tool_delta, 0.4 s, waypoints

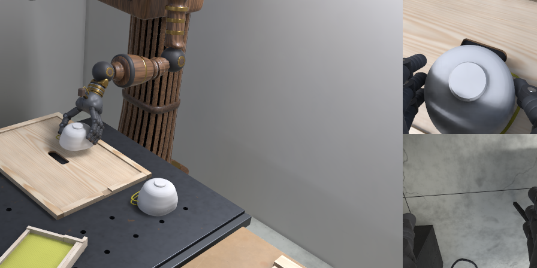R -806 688 1825, 0 100 0, 75 0 -66, 126, tips 0 -75 145, 23 74 147, 0 74 147, -23 74 147. L -285 873 1509, -21 69 -69, -92 9 38, 99, tips 0 59 145, 23 -57 147, 0 -58 147, -23 -58 147. Camera 942, 7 47 88, 99 -15 0

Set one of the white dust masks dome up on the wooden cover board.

R502499500 L479511516500500500498t500498500i500500500m500500500r500501500
